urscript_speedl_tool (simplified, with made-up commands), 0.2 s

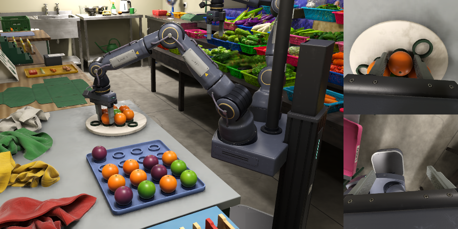R 220 256 1729, 0 100 0, 58 0 81, 110. L -274 539 1304, 4 100 7, -83 0 56, 55. Base. Camera 586, 0 37 93, 100 0 0

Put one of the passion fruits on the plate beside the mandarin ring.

right: speedl(in_tool([0.000, 0.000, 0.000, 0.00, 0.00, 0.00]), a=5)
right: rq_move(0)
left: speedl(in_tool([0.013, 0.000, -0.027, 0.00, 0.00, 0.00]), a=5)
left: rq_move(107)
set_base([0.000, 0.000, 0.00])
